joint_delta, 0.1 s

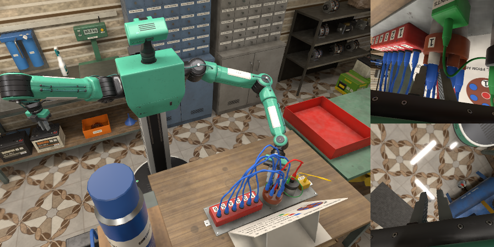R joints 136 45 78 126 75 55 40, -37 -617 240, 0 0 -100, 50 87 0, 17. L joints 51 68 -73 85 144 -26 -79, 671 401 118, 62 -62 -49, 70 71 0, 22. Torso joints 703. Base. Camera 1214 -219 1128, -72 25 -65, 35 93 -3

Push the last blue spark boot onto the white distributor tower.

R500500500500501500499500 L498509502507501498500500 B500500500
